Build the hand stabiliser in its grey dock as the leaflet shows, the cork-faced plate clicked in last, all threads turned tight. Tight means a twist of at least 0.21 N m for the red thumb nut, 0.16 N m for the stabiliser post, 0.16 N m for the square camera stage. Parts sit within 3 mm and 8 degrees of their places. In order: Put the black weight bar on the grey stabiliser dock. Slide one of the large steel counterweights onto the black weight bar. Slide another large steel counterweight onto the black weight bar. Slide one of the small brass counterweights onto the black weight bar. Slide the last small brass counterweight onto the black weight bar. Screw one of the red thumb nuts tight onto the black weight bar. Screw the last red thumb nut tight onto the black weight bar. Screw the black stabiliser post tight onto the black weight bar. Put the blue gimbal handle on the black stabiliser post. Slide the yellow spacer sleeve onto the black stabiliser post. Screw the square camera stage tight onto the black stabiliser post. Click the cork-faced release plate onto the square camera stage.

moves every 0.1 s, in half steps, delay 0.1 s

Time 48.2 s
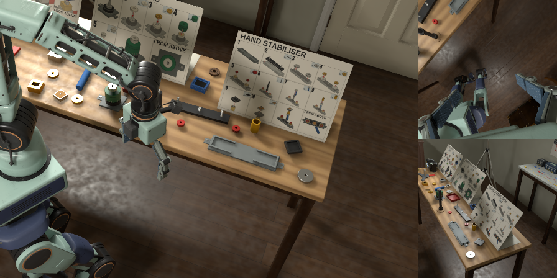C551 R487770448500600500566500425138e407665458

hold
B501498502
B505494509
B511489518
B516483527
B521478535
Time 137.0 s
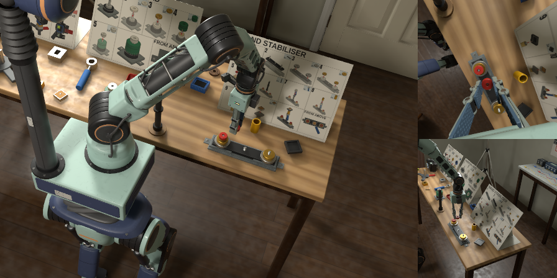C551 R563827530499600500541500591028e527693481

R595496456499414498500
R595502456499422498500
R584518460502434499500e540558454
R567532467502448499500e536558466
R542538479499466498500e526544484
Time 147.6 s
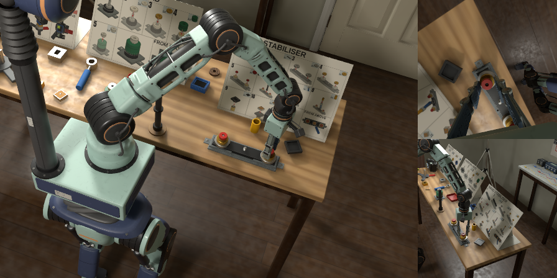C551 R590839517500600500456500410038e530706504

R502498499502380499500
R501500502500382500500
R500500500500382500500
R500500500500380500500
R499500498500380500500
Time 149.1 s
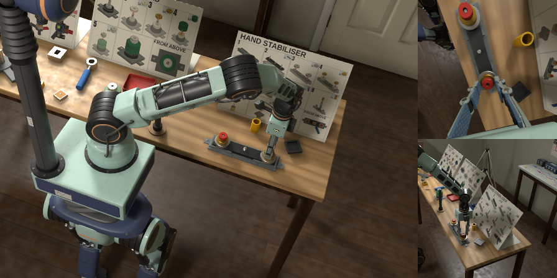C551 R590839517500600500523500597038e542712470

R500500500500390500500
R500500500502430499500
R500500500501474502500
R500500500500496500500
hold
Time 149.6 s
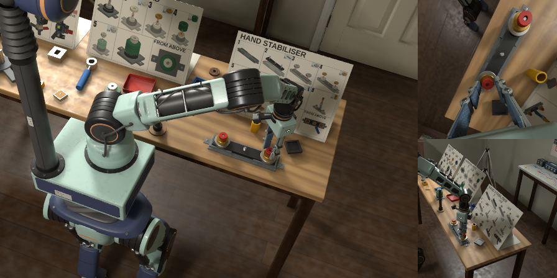C551 R590839517500600500460500591038e544716464

hold
R500500500500550500462
R500500500501600502500
R499500502501620502500
R500502500500620500500e489482533
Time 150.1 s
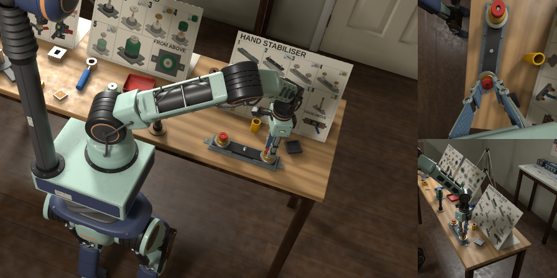C551 R590839517500600500506500600028e543714467

R500502500498620501500
R499502498498620501500
R499502498498622501500
R499502498498618501500
R499502498498620501500
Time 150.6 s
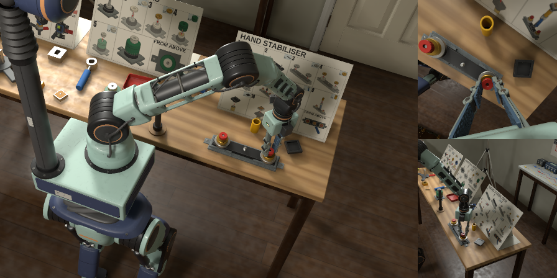C551 R590839517500600501593500538027e540709477

R499502498498620501500
R499502498499618502500
R499504498499620502500
R499504498499620502500
R498504499498620501500e488498537
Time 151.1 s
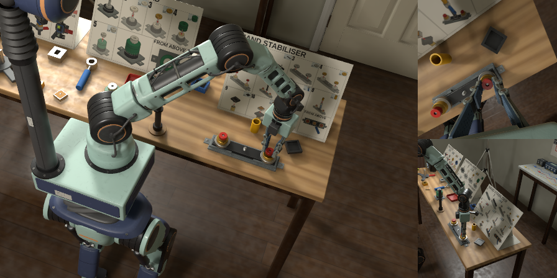C551 R591839517500600501574500433027e536706488

R498504499498620501500
R498504499498620501500
R498504499498620501500
R498504499501620502500
R498504499501618502500
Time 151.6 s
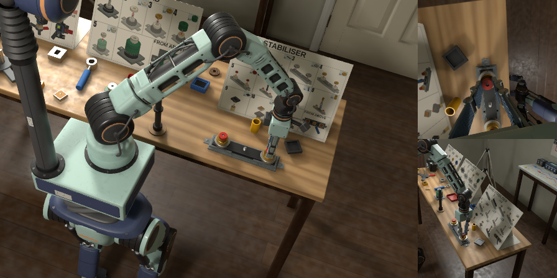C551 R591839517500600500472500404027e532705499

R498506501499620502500
R498506501498618501500
R498506501498618501500
R498506501498620501500
R498506501498606501510
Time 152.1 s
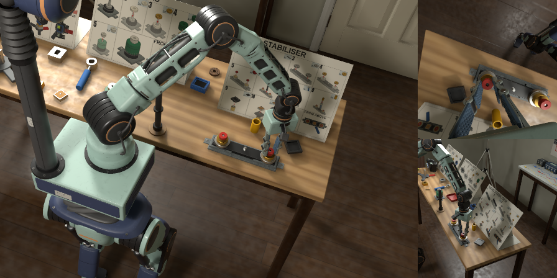C551 R591839517500600501401500483027e528707509

R498506501498520501500
R500506500500430500500
R500500500500386500500
R500498500500380500500e518486455
R501500502500378500500
